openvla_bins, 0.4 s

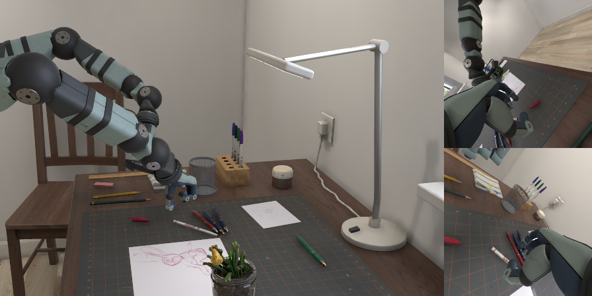R -104 142 1173, -4 92 39, 60 -29 75, 15, tips 14 20 90, 14 59 91, 5 37 62, -9 34 55. L -223 51 1259, -9 98 17, -8 -17 98, 16, tips 14 -19 90, 14 -60 91, 5 -36 62, -9 -33 55. Camera 563, 1 -95 -31

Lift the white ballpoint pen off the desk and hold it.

137 149 142 117 119 124 49 128 128 128 128 128 128 128 128 128 128 128 128 138 145 114 152 161 128 52 128 128 128 128 128 128 128 128 128 128 128 128
